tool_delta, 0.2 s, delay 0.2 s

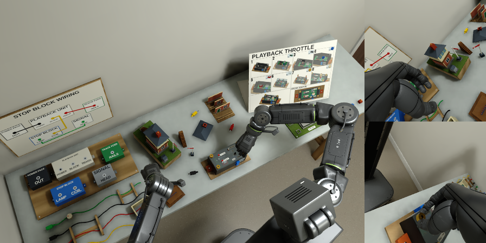R 292 1326 587, 0 100 0, -58 0 -81, 2, tips 9 29 104, 15 50 106, 6 38 58, -8 33 53, -18 33 47. L -76 1174 418, 0 100 1, 35 1 -94, 24, tips 13 -21 104, 20 -57 105, 5 -58 105, -8 -34 55, -18 -33 50. Base. Camera 2256, 2 87 49, 100 -2 0

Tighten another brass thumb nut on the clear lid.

R499499500500500500498t502502498i502499498m500500500r500500500l500501500 L500500500500500500501t500500500m500500500r500500499l500500500 B500500500
